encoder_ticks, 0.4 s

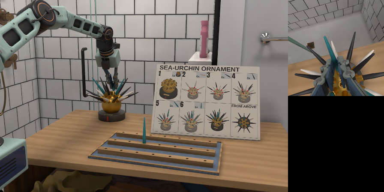R joints -3 61 -29 47 38 48 -24, 835 -97 155, 50 0 -86, -1 -100 -1, 11. Torso joints 374. Base. Camera -542 -535 425, 95 20 -22, 21 -98 0
2017,2742,1718,2584,2485,2600,1772,11,374,0,0,2048

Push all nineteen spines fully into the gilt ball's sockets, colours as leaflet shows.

2013,2732,1725,2619,2488,2578,1758,0,374,0,0,2048
